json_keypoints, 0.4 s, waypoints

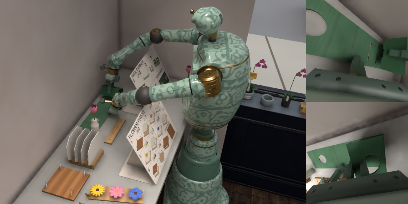R 601 -159 66, 13 26 -96, -21 -94 -28, 16. L 575 -45 18, 42 -51 -75, -14 -85 51, 0. Base. Camera 187 1600 1303, 6 -81 -59, -99 -11 4
{"right": {"points": [585.0, -189.9, 180.3, 604.2, -142.0, 70.5, 596.8, -175.5, 60.5]}, "left": {"points": [524.7, 16.6, 107.4, 573.4, -53.7, 22.6, 576.1, -36.7, 12.5]}, "base": [0.0, 0.0, 0.000]}

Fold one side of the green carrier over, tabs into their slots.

{"right": {"points": [593.0, -157.8, 158.3, 605.3, -142.3, 38.8, 598.0, -174.6, 38.5]}, "left": {"points": [523.8, 15.3, 100.6, 571.6, -54.4, 14.9, 574.3, -37.1, 4.7]}, "base": [0.0, -0.1, 0.000]}
